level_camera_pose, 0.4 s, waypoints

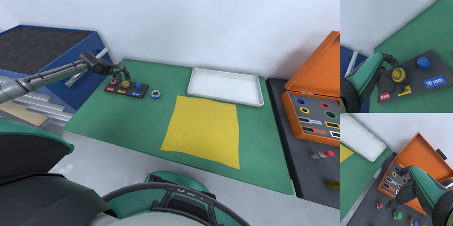R 508 283 154, 0 100 0, 27 0 96, 96, tips 15 -12 123, 24 105 124, 6 106 125, -10 40 66, -21 39 60. L -273 434 498, 1 100 1, -14 1 -99, 72, tips 15 -3 124, 24 -90 126, 6 -90 125, -10 -41 65, -21 -39 59. Base. Head 16 49. Camera 466, -3 83 55, 100 4 0
R627571289500600500527500596096t500500500i500500500m500500500r500500500l500500500 L432608375501600501486501401072t500500500i500500500m500500500r500500500l500500500 B500500500 E500500

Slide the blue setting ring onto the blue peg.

Rm499500500 L432603375501600501486501401073r500501501l501500500 E499500
